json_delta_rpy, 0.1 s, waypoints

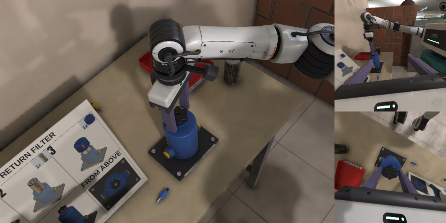R 578 -132 1030, 0 0 -100, -13 99 0, 62. L 445 182 1128, -7 -98 -20, -99 5 11, 128. Camera 305 171 1695, 38 -38 -84, -81 -57 -12

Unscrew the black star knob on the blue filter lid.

{"right": {"position": {"x": -0.1, "y": -0.1, "z": -0.4}, "rotation": {"roll": 0.0, "pitch": 0.0, "yaw": -34.9}}, "left": {"position": {"x": 0.0, "y": 0.1, "z": 0.0}}}
